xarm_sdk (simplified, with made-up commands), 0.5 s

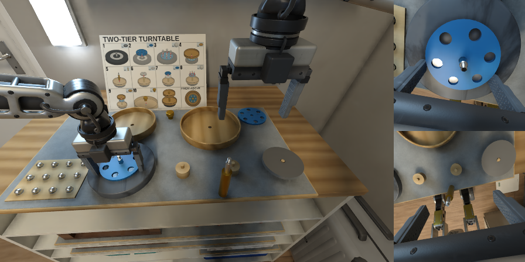R 384 -124 238, 0 0 -100, 0 -100 0, 110. L 407 191 50, 0 0 -100, 5 -100 0, 106. Base. Camera 124 -4 421, 75 -4 -66, -5 -100 0
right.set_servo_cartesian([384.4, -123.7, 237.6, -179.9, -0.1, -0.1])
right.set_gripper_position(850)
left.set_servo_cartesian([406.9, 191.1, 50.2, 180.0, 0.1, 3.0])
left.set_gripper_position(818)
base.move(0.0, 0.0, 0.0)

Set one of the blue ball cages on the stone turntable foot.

left.set_servo_cartesian([406.9, 191.1, 48.3, 179.9, 0.0, 2.9])
left.set_gripper_position(850)
